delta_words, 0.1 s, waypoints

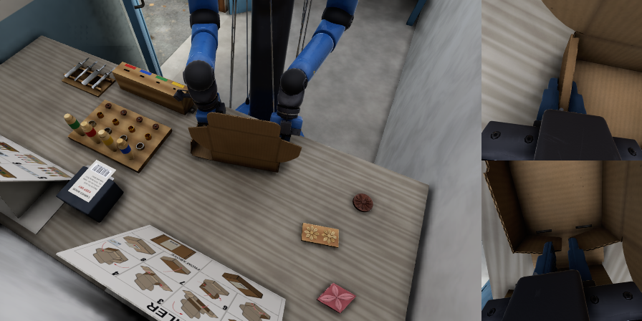R -90 699 529, 8 100 0, -16 1 -99, 21. L 118 743 469, -12 81 -57, -98 0 20, 13. Base. Camera 770, -1 86 51, 100 1 0

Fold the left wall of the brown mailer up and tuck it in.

R down 5 tipaway 1 tipright 1 open 1 L right 1 down 13 near 2 tipaway 0 close 3 B500500500
